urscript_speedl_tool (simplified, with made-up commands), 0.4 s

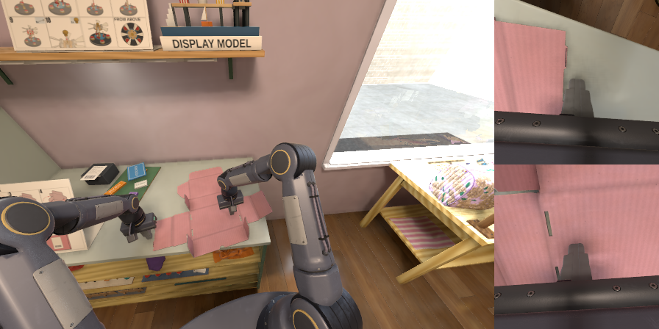R -74 692 462, 0 100 0, -94 0 -33, 0. L -421 693 344, 0 100 0, -95 0 -32, 0. Base. Head -18 40. Camera 707, 0 65 76, 100 0 0

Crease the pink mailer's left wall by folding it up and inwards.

right: speedl(in_tool([0.000, -0.001, 0.013, 0.00, 0.00, 0.00]), a=5)
right: rq_move(255)
left: speedl(in_tool([-0.001, -0.014, 0.004, 0.00, 0.00, 0.00]), a=5)
left: rq_move(255)
set_base([0.000, 0.000, 0.000])
set_head([0.00, 0.00])
